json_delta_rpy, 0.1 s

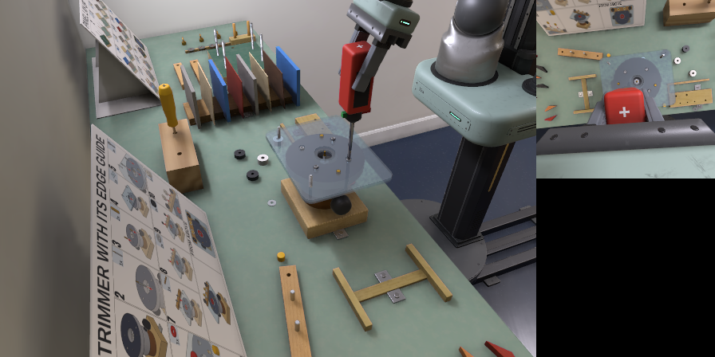R 518 262 312, 38 -1 -93, -4 -100 0, 42. Base. Camera 837 805 641, -22 -72 -66, -94 33 -5

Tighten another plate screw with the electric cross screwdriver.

{"arm": {"position": {"x": 0.5, "y": 0.9, "z": -0.4}, "grip": 0.29}}
